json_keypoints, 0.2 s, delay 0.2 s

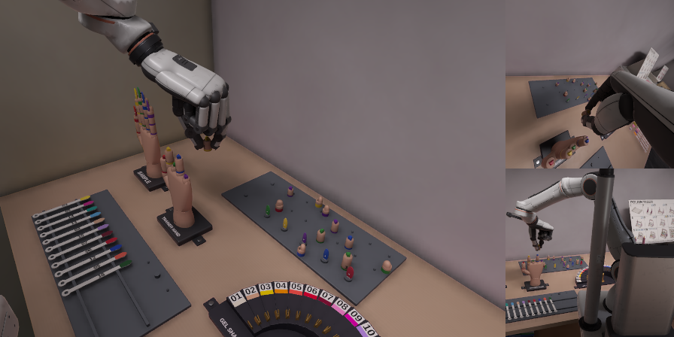R 534 382 225, 6 -3 -100, 84 -54 7, 2, tips 21 50 176, 23 82 177, 10 64 89, -14 61 79, -31 60 72. Base. Camera 372 -213 548, 34 77 -54, 92 -40 2
{"arm": {"points": [526.5, 385.9, 344.5, 524.3, 388.2, 224.0, 542.7, 376.3, 225.5], "thumb": [21.0, 49.8, 175.9], "index": [22.6, 82.4, 177.3], "middle": [9.7, 63.7, 89.1], "ring": [-14.2, 60.5, 79.3], "little": [-31.4, 59.8, 72.0]}, "base": [0.0, 0.0, 0.000]}

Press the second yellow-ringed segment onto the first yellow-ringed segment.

{"arm": {"points": [460.9, 429.1, 359.9, 457.7, 431.0, 239.5, 475.0, 419.9, 240.6], "thumb": [22.4, 62.9, 171.7], "index": [24.3, 70.5, 173.3], "middle": [9.6, 63.6, 88.9], "ring": [-14.6, 60.5, 79.6], "little": [-30.9, 59.7, 72.0]}}
